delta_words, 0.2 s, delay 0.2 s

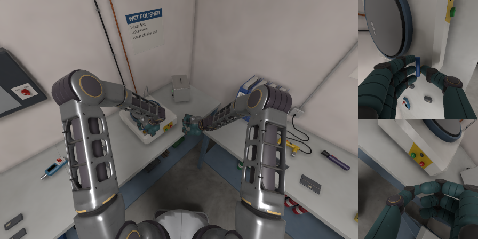R 46 963 756, -52 73 45, 14 -44 89, 0, tips 0 0 232, 37 17 173, 0 18 173, -37 17 173. L -269 896 705, -43 83 36, 56 55 -61, 14, tips 0 22 232, 37 -20 235, 0 -20 235, -37 -18 234. Camera 1928, 0 75 66, 100 0 0

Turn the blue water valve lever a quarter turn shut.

R right 0t500501500i500500500m500500500r500500500 L down 1 near 7 cw 17 open 2t500501500i500499499m500499500r500507500
